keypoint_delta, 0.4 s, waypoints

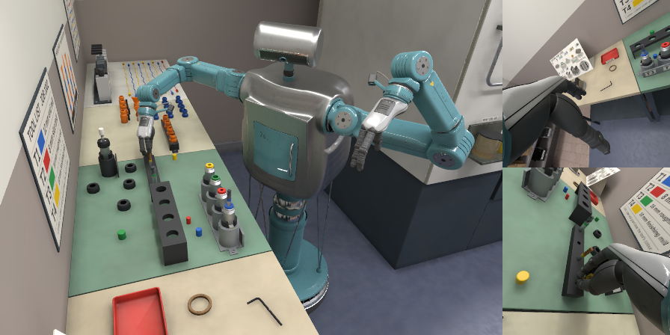R -368 702 1233, 0 100 0, -9 0 -100, 0, tips 16 40 124, 24 54 126, 7 54 125. L 297 423 767, 0 100 0, 65 0 76, 96, tips 15 12 123, 21 -106 124, 4 -106 125. Base. Camera 1604, 2 52 85, 100 -4 0

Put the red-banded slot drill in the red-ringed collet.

R500495500t500505498i499496499m500497499 L500500500 B500500500
